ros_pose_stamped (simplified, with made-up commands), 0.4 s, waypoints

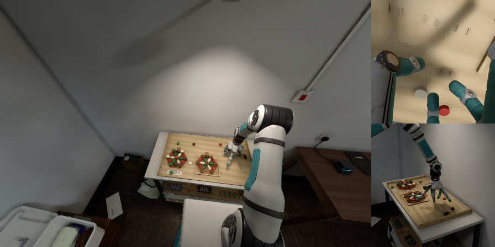R 587 -112 79, 0 0 -100, 63 77 0, 48, tips 0 -32 147, 110 -35 132, 19 26 147, -19 26 147, -112 -37 129. Base. Camera 24 195 954, 70 7 -71, 10 -99 0
pose: {position: {x: 0.5866, y: -0.1119, z: 0.0789}, orientation: {x: 0.336, y: 0.942, z: 0.002, w: 0.000}}
gripper: {position: 0.0477}
thumb: {thumb_x: 0.0000, thumb_y: -0.0318, thumb_z: 0.1468}
index: {index_x: 0.1100, index_y: -0.0353, index_z: 0.1320}
middle: {middle_x: 0.0187, middle_y: 0.0257, middle_z: 0.1468}
ring: {ring_x: -0.0188, ring_y: 0.0259, ring_z: 0.1470}
little: {little_x: -0.1123, little_y: -0.0367, little_z: 0.1292}
base: {forward: 0.0000, left: 0.0000, turn_left: 0.000}

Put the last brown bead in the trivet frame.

pose: {position: {x: 0.5962, y: -0.2020, z: 0.0744}, orientation: {x: 0.118, y: 0.993, z: 0.002, w: 0.003}}
gripper: {position: 0.0479}
thumb: {thumb_x: 0.0000, thumb_y: -0.0310, thumb_z: 0.1462}
index: {index_x: 0.1145, index_y: -0.0374, index_z: 0.1275}
middle: {middle_x: 0.0185, middle_y: 0.0257, middle_z: 0.1469}
ring: {ring_x: -0.0185, ring_y: 0.0256, ring_z: 0.1470}
little: {little_x: -0.1123, little_y: -0.0366, little_z: 0.1290}
